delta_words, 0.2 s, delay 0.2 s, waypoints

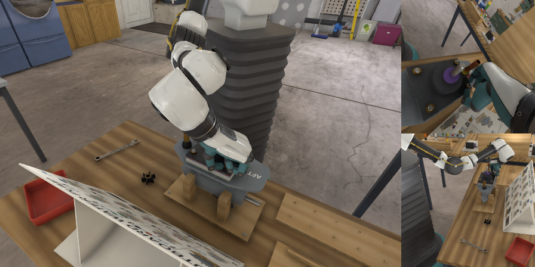R 64 371 348, -1 100 0, 100 1 7, 8, tips 17 30 106, 18 63 108, 6 43 74, -10 40 66, -21 39 60. Base. Camera 562, 1 61 79, 100 -1 0

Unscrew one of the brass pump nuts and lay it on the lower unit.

R left 1 away 2 cw 25 close 2t500502500i500497500m500500500r500500500l500500500 B500500500
